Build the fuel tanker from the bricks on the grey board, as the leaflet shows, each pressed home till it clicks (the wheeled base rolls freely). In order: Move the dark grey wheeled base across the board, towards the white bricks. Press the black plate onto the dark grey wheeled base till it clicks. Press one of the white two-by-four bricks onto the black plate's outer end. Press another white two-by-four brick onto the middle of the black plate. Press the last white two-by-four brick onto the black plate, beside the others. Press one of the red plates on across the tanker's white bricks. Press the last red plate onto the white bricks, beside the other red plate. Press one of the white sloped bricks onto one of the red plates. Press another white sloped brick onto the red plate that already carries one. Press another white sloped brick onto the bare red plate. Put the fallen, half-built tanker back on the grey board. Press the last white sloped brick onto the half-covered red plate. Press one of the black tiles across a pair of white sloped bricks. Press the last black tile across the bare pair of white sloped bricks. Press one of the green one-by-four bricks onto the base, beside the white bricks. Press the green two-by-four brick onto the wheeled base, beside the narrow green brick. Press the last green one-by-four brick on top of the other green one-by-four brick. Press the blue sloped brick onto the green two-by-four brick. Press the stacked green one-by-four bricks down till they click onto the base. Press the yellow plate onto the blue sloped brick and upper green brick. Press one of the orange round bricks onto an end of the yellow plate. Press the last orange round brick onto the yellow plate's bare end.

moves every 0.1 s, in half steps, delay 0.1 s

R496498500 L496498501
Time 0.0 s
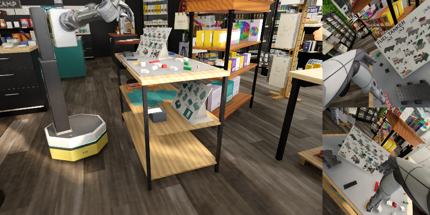C522 R429493703500600500584500554104t509490633i525612635m507613635r489613631e417481612 L420510809500600500416500446104t509510633i525388635m507387635r489387631e323464845

Ri499500500m500498500
Ri497500500m499479498r500489501
Ri494500500m498453484r499455493 L498498500
Ri493500499m500441458r499437468
Rm501457454r500446443
Rm502482466r501474449
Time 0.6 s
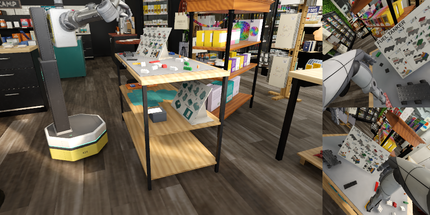C522 R429493703500600500584500554078t509490633i518612634m505556607r488557613e417481612 L420510809500600500416500446104t509510633i525388635m507387635r489387631e323464845

Rm501496486r501494475
Rm500499493r501499493
Rm500500495r501500497
hold
R496498503r500501498
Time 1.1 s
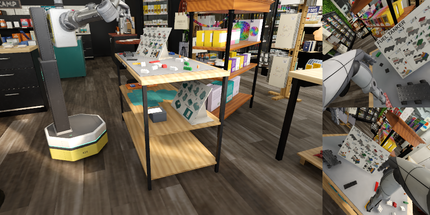C522 R429493703500600500584500554074t509490633i517612634m506547581r489543573e417481612 L420510809500600500416500446104t509510633i525388635m507387635r489387631e323464845

R495502509504500502500
R490506519509498505500
R484510528515496510500e505518507
R479516540520496515500e507526507
R472518551526496521500e509530509
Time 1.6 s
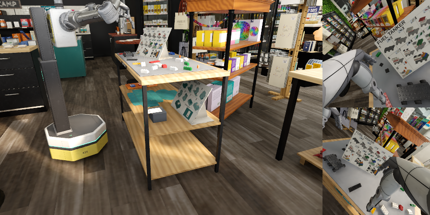C522 R427495708494599508583500555074t509490633i517612634m507547580r489543571e418483613 L420510809500600500416500446104t509510633i525388635m507387635r489387631e323464845

R464518560533496526500e509542509
R457516567538498533500e509550509
R451512571543498542500e507558511
R445502572548500548500e503562508
R443490572553504557500e499570506
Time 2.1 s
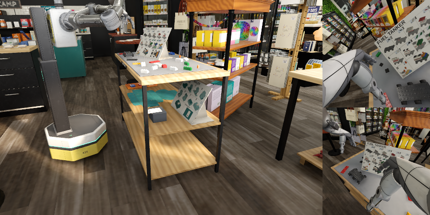C522 R416499726465585539581506559074t509490633i517612634m507547580r489543571e420494615 L420510809500600500416500446104t509510633i525388635m507387635r489387631e323464845

R444478566556506567500e495582507
R451464556559508578500e489592507
R466450544562510586500e481596504
R486440531563514594500e474600501
R513434512564516603500e464606498
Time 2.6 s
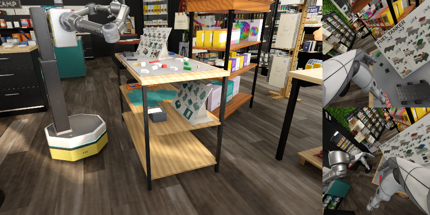C522 R403487742433517572573529562074t509490633i517612634m507547580r489543571e418514616 L420510809500600500416500446104t509510633i525388635m507387635r489387631e323464845

R542434489565518609500e454608498
R571444466566520617500e446606497
R597456450567516627500e448592500
R620466442565506641500e461564503
R629478453562492651500e489528511
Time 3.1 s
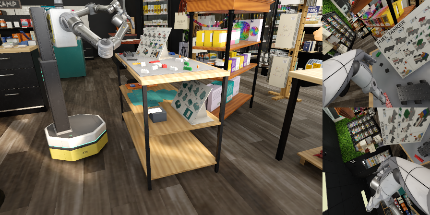C522 R423469735482421559537551578074t509490633i517612634m507547580r489544571e406538615 L420510809500600500416500446104t509510633i525388635m507387635r489387631e323464845

R624492477556482650500e514494516
R613510498553476646500e532470516
R605536511549478643500e538454515
R595558514547484639500e537452513
R581576514546492635500e533450512
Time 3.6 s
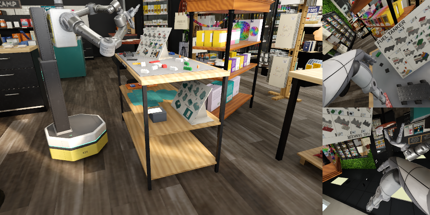C522 R459473730580447528472507596074t509490633i517612634m507547580r489544571e409536617 L420510809500600500416500446104t509510633i525388635m507387635r489387631e323464845

R565592514542500632500e531450510
R547600510539508626500e529448510
R532606504534518617500e526450505
R519604496531528611500e525448509
R505600489526534602500e521454509
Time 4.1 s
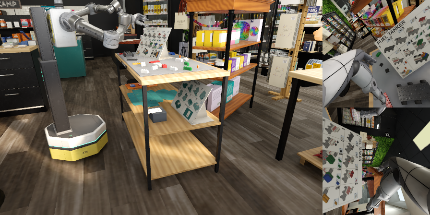C522 R474504732588544520505451587074t509490633i517612634m507547580r489544571e416524619 L420510809500600500416500446104t509510633i525388635m507387635r489387631e323464845

R497594479521540591500e517456506
R487584474516544581500e515460506
R482574470512546570500e515462510
R480564467507546561500e513466508
R478552467504544551500e511470507
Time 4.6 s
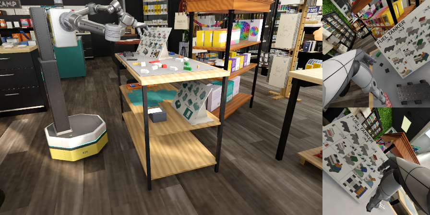C522 R471530725538592507570466563074t509490633i517612634m507547580r489544571e420514620 L420510809500600500416500446104t509510633i525388635m507387635r489387631e323464845

R478542467503540543500e509476509
R480534469500536534500e507476505
R481528471499532528500e507484509
R483520478498526520500e505490507
R486514482496520514500e505490507
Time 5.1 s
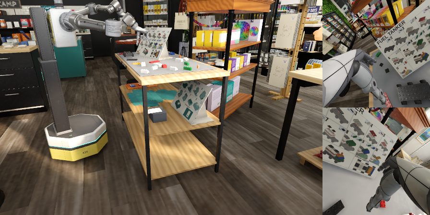C522 R465541717506600502594494533074t509490633i517612634m507547580r489544571e422507620 L420510809500600500416500446104t509510633i525388635m507387635r489387631e323464845

R491508489497512510500
R495502495500506504500
hold
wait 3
R496496501
R494494501
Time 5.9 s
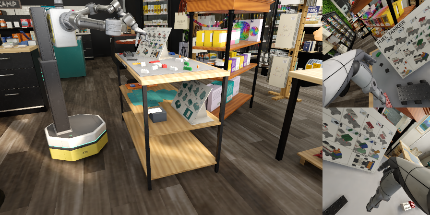C522 R463543715500600500597500525074t509490633i517612634m507547580r489544571e422505620 L420510809500600500416500446104t509510633i525388635m507387635r489387631e323464845

hold
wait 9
R496498501t500502501i499498501
R491500511t501506501i500491502
R481502524t501507501i500490502
R473504539t502509500
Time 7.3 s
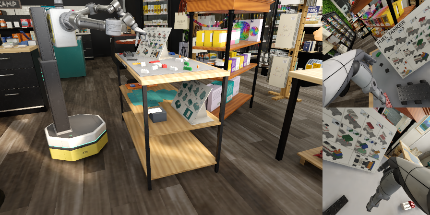C522 R462543716500600501597500525071t509491633i516610635m507547580r489544571e422506621 L420510809500600500416500446104t509510633i525388635m507387635r489387631e323464845

R465506552498500500500t501507500i500497499
R457508567t499497499i500498500
R448512578t499508501i500484501m500500497r500500498e526530584
R440514591t500499499i500499500m500499500r501500500e524532598
R433516599t500501499m500500501r500500501e520534611
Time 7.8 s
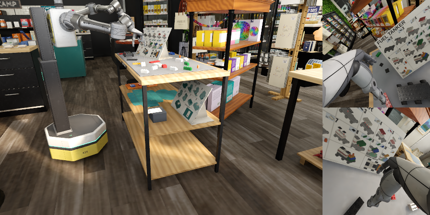C522 R453545731500600500597500525058t510498635i517598636m507547580r489544571e428512636 L420510809500600500416500446104t509510633i525388635m507387635r489387631e323464845

R431516604t500497499r500500501
R430516606t500504500i500496500m500501500e511514620
R430516606t500501500i499501500e512480616
R431516602i500502500e509462610
R436514593m500499500e501462603
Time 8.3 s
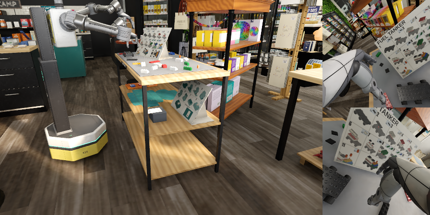C522 R437550756500600499597500525054t511502634i517597636m507547580r489544571e432516667 L420510809500600500416500446104t509510633i525388635m507387635r489387631e323464845

R446512582e493478592
R455512567502498502500e487498575
R463514552e485510559
R476520531
R488520515
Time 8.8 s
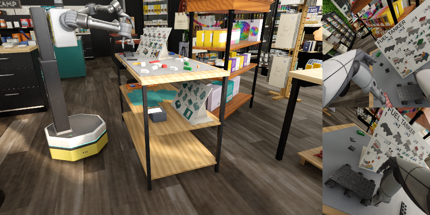C522 R421555779500600499597500526056t511501634i517600636m507547580r489544571e430512690 L420510809500600500416500446104t509510633i525388635m507387635r489387631e323464845

R496514503500500500500
hold
hold
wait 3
R500498496
hold
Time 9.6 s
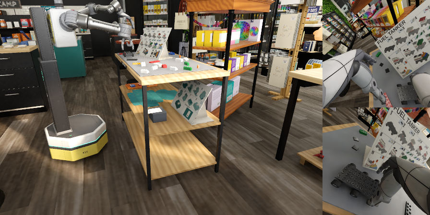C522 R420558782500600499597500526056t511501634i517600636m507547580r489544571e429514693 L420510809500600500416500446104t509510633i525388635m507387635r489387631e323464845

hold
hold
R498506498502498500500
R498514498
R498522498
R498526500
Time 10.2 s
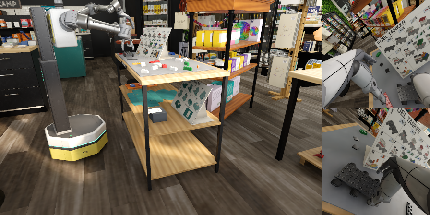C522 R420559781500600500596500527056t511501634i517600636m507547580r489544571e429515691 L420510809500600500416500446104t509510633i525388635m507387635r489387631e323464845

R498528500
R498526500
R498522500
R498514500t500501500i500499500
R498508498t501504500i500496500
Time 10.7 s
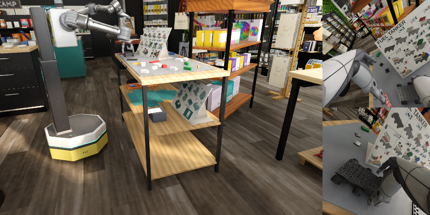C522 R420567782499600500596501527056t511501634i517600636m507547580r489544571e428519691 L420510809500600500416500446104t509510633i525388635m507387635r489387631e323464845

R498504498t501508500i499492500
Rt502510500i500490500
Rt502511500i500489500
Rt502510500i500489500
Rt502510500i500501500
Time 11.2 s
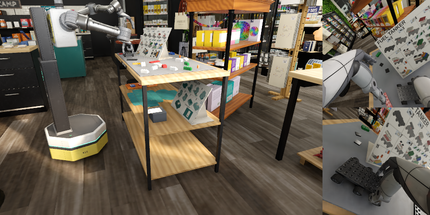C522 R420568782500600500596500527041t512511634i516590636m507547580r489544571e428520691 L420510809500600500416500446104t509510633i525388635m507387635r489387631e323464845

Rt500508499i501491499m500500499r500500499
Rt501518498i502480497m500500497r500500497
Rt501526495i503468494m500500496
Rt501527495r500500497
Rt502529494m500500497r500500497
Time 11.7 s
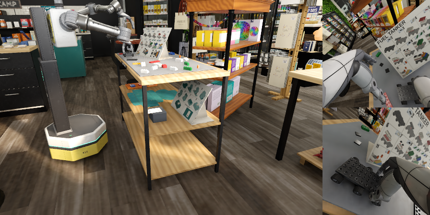C522 R420568782500600500596500527037t513514634i517588635m507547577r489544569e428520691 L420510809500600500416500446104t509510633i525388635m507387635r489387631e323464845

R498496498t502529494m500500497r500500497
R498488498t502528494m500500497r500500497
R498478500t501528495i502470494m500500497r500501497e504484502
R498466500t501528495m500500497r500501497e505476505
R498454498t502528495m500500497r500501497
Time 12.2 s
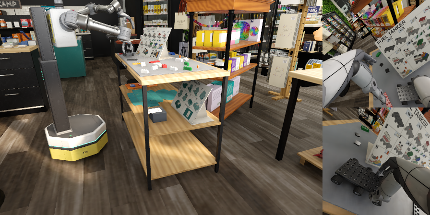C522 R420566782499600500596501527037t513514634i517588635m507547573r489544565e428519691 L420510809500600500416500446104t509510633i525388635m507387635r489387631e323464845

R501444492t502529494m500500497r500501497
R508440481t502529494m500501498e514462486
R524458457500506498500t502529494m500501498r500501499e521448462
R537480430500514500500t501529494m500501499r500501499e522456438
R548492409500524500500t501529494m500501499e519462424
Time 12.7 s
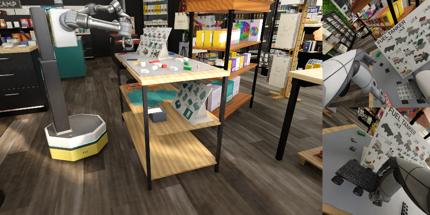C522 R423554777500600500597500525037t513514634i516588635m507548569r489546561e431509688 L420510809500600500416500446104t509510633i525388635m507387635r489387631e323464845

R553498400500530500500t501528494e517462415
R555498396500530500500t501528494e509476414
R557498394500530502500t501529494e503486408
R558500392498532502500t501529495e499488413
R557500394498532500500t501529495e494488417
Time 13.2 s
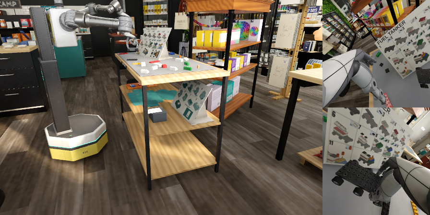C522 R436553754500600501600500503038t513514634i516588635m507549568r489546560e435501664 L420510809500600500416500446104t509510633i525388635m507387635r489387631e323464845

R559498396498530500500t501529495
R561498397498532500500t501529494
R565498399500532500500t501529494
R570498404500532498500t501529494e482480431
R576498409498530500500t501529494
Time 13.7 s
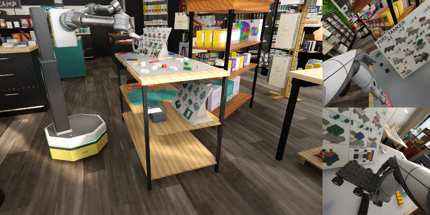C522 R454554723499600501596501471038t513514634i516587635m507549568r489546560e431498641 L420510809500600500416500446104t509510633i525388635m507387635r489387631e323464845

R580498411498530500500t501529494
R583498416500530498500t501529494
R587496418500532498500t500529494
R588498420498532498500t500529494e495492489
R588498422498530498500t500529494e500492498
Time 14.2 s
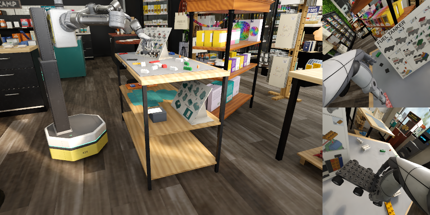C522 R477554699499600501584501445038t513514634i516587635m507549568r489546560e427494628 L420510809500600500416500446104t509510633i525388635m507387635r489387631e323464845

R586496424500530498500t500529494
R584496426500532498500t500529494
R577496431498532498500t500529494
R570498438498530498500t500529494
R558502451498530498500t500529494
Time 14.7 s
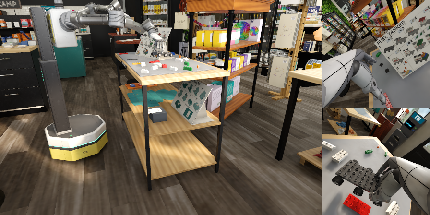C522 R500554679499600501564502423038t513514634i516587635m507549568r489546560e427493628 L420510809500600500416500446104t509510633i525388635m507387635r489387631e323464845

R547510461498530498500t500529494
R527526479499530496500t500529494e515520544
R507536495499530496500t500529494
R498534502500524498500t500529494
R496526503500518500500t499529494
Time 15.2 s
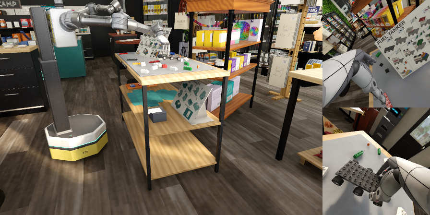C522 R511559669500600501543501410038t513514634i516587635m507549568r489546560e430498637 L420510809500600500416500446104t509510633i525388635m507387635r489387631e323464845

R496512501t499529494
R496500501498504498500t499529494
R496496501t499529494
Rt499529494i504470494
Rt499529494
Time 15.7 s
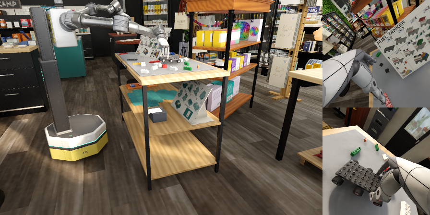C522 R511564669500600500532500405038t513514634i516587635m507549568r489546560e431501640 L420510809500600500416500446104t509510633i525388635m507387635r489387631e323464845

Rt499529494
R496496503t499529494
R496494503t499529495
Rt499529495
Rt499529494i502471494
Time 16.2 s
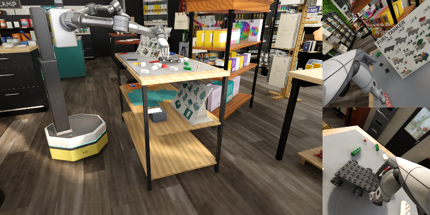C522 R511564670500600500532500405038t513514634i518587635m507549568r489546560e431501640 L420510809500600500416500446104t509510633i525388635m507387635r489387631e323464845

Rt499529494
Rt499529494
R496502501t499529494
R496510501t499529494
R496514500t499529494
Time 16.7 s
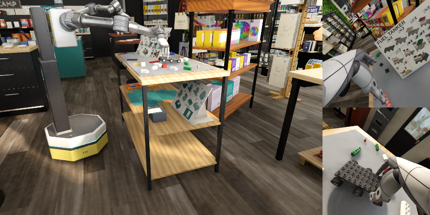C522 R511564670500600500532500405038t513514634i518587635m507549568r489546560e431501640 L420510809500600500416500446104t509510633i525388635m507387635r489387631e323464845

R498514500t500529494
R498510502t500529494
R496508501t500529494
R496504500t500529495
R496502500t500529495
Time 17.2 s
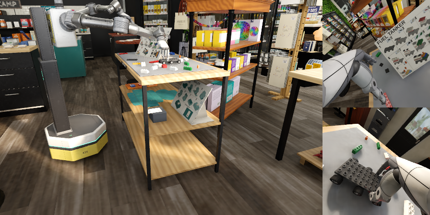C522 R511568670500600500532500405038t513514634i518587635m507549568r489546560e431503641 L420510809500600500416500446104t509510633i525388635m507387635r489387631e323464845

Rt500529494
Rt500529494
Rt500529494
Rt500529495
Rt500529495
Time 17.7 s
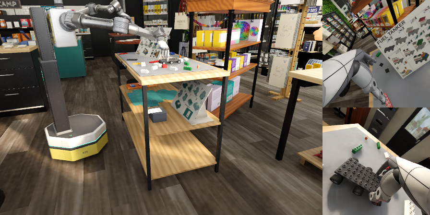C522 R511568670500600500532500405038t513514634i518587635m507549568r489546560e431503641 L420510809500600500416500446104t509510633i525388635m507387635r489387631e323464845

Rt500529495
Rt500529494 E509498
Rt500529494 E532494
Rt501529494 E562489
Rt501529494 E585484
Rt501529495 E589484
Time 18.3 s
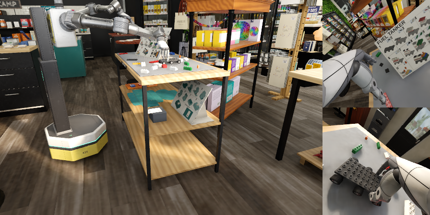C522 R511568670500600500532500405038t513514634i518587635m507549568r489546560e431503641 L420510809500600500416500446104t509510633i525388635m507387635r489387631e323464845

Rt501529495 E569487
Rt501529495
Rt501529494
Rt501529494
Rt501529494
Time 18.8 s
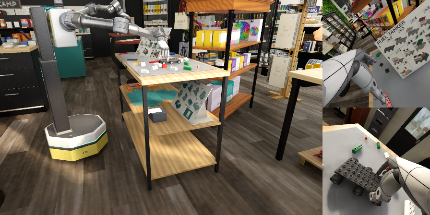C522 R511568670500600500532500405038t513514634i518587635m507549568r489546560e431503641 L420510809500600500416500446104t509510633i525388635m507387635r489387631e323464845

Rt501529495
Rt501529495
Rt501529495
Rt501529494 Lm500501500
Rt501529494 Li497500500m499516499r500509501
Rt501529494 Li494500500m498543486r499540495
Rt502529495 Li493500500m499559461r500566467
Rt502529495 Li494500500m501546449r500557446
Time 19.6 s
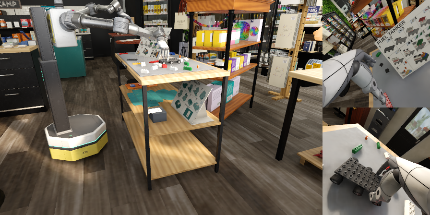C522 R511568670500600500532500405038t513514634i518587635m507549568r489546560e431503641 L420510809500600500416500446097t509510633i522388635m505407633r488401632e323464845

Rt502529495 Lm502522461r502528451
Rt502529494 Lm501505482r501506473
Rt502529494 Lm501501494r501500490
Rt502529495 Lr500500495
Rt502529495 Lr500499497
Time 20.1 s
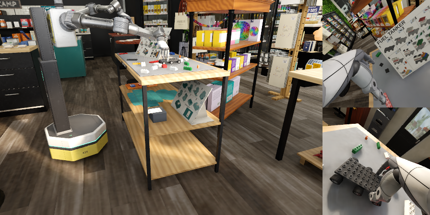C522 R511568670500600500532500405038t513514634i518587635m507549568r489546560e431503641 L420510809500600500416500446073t509510633i516388634m507453581r489457575e323464845

Rt502529495
Rt501518498i501482498 L497500498500504500500
R497498501t500503500i500497500 L499506487500516500500
Rt500499500i500501500 L501512477500530500500
R497498501 L504520467500542500500
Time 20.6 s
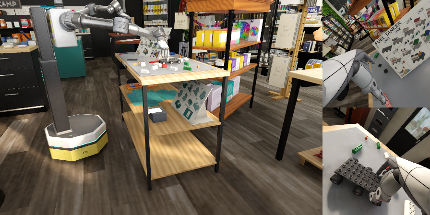C522 R511568670500600500532500405039t512513634i517588636m507549568r489546560e431503641 L421511807500600500412500453073t509510633i516388634m507453580r489456572e323464846

Ri500501500 L505526456498550499500
Rt500499500 L507532445498552499500
Rt499496500i500503500 L509538434498552499500t501495501i500507502
Rt499492500i500508500m500499505r500498504 L512546422498554499500t501492501i500511502e532530487
Rt498491500i499510500m500498508r500499506 L513552413498554499500t502490501i500513501
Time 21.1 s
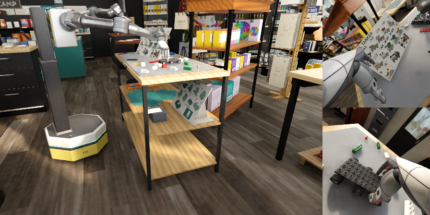C522 R511569670500600500532500405044t512510634i517591636m507549568r489546560e431503641 L423520793500600500400500498069t509507634i516391635m507453580r489456572e325471846

R496496500t499494500i499507500m500498508r500499506 L513554409498552499500t502490500i500511500
Rm500500507r500499506 L514556404498552499500t502491500i500509497
R497494501r500499505 L514556404498554499500t502491497i500509494
Rm500501503r500499504 L515556405498554499500t502491494i500509491
R497496501 L515556405498552499500t502490490i500509490
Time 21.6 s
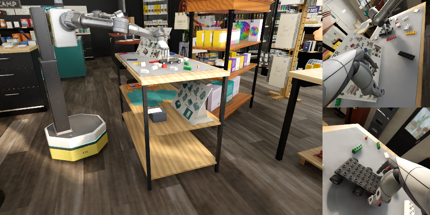C522 R511568670500600500532500405055t511502634i516600636m507547579r489544569e431503641 L428535768500600500411500546044t512492633i516410632m507453580r489456572e337480839

Rm500500501 L514558404498552499500t503490491i501510494
Rr500500501 L515556403500552500500t502490494i501510497e561532434
R497492501 L515554405500552500500t502491497i500504499e561532427
R497478501 L513550409498554499500i500503500
R494464501500496500500 L511548417498554499500t501496500i500502500
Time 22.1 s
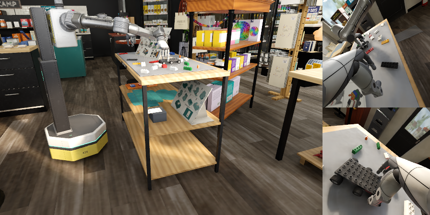C522 R511567670500600500532500405055t511502634i516600636m507547580r489544571e431503641 L433550742499600500443499582022t515477622i517423623m507453580r489456572e353489823

R488456504500484500500 L511542427499552497500t499504503i501505499r500500499
R479454508500472500500e493468470 L509538437501552498500t499507501i500501500
R464462512500460500500 L506534449501554498500t500503499
R448470519502452501500 L503530462498550499500t500499498
R436476526502448501500 L499528480498540499500t501496499r500500501
